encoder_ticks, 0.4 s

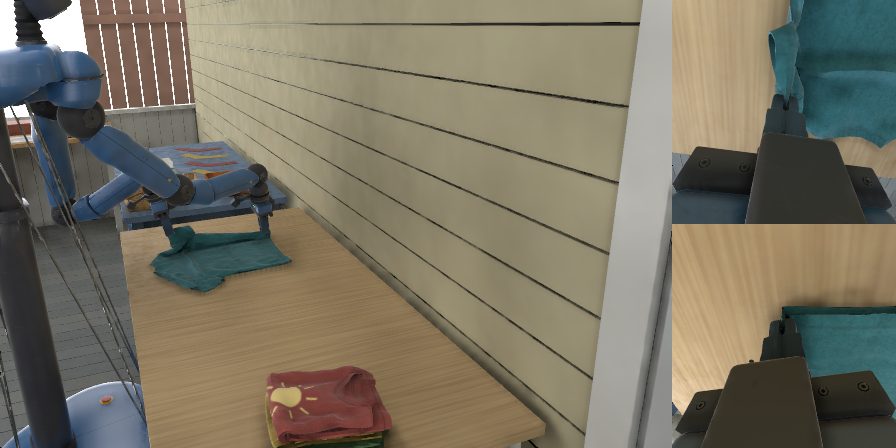R joints -15 40 53 7 -82 24, 675 -31 38, 15 16 -97, -15 -97 -19, 4. L joints -38 -6 129 -8 -112 16, 353 41 86, 21 0 -98, -30 -95 -7, 4. Torso joints 667. Base. Camera -267 -1845 753, 54 78 -33, 82 -58 -3
1880,2501,2653,2127,1115,2322,4,1620,1975,3511,1956,772,2227,4,667,0,0,2048

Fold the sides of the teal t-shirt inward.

1926,2478,2683,2215,1109,2276,4,1534,2002,3482,1926,788,2362,2,667,0,0,2048
